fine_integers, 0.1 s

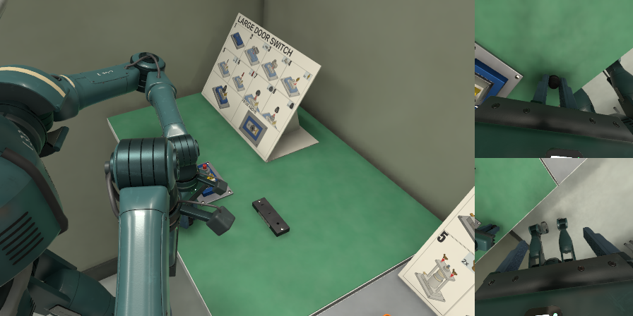R 337 -102 229, 0 0 -100, 0 -100 0, 110. L 343 180 14, 0 -1 -100, -57 -82 0, 21. Base. Camera 415 -424 721, 5 76 -65, 100 -6 1
33704,-10249,22865,-31394,10,-2,11000,34289,17980,1376,29919,-9404,17,2144,0,0,0

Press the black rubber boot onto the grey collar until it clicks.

33703,-10249,22865,-31394,10,-2,11000,34289,17979,2076,29915,-9409,19,1091,25,-5,-1
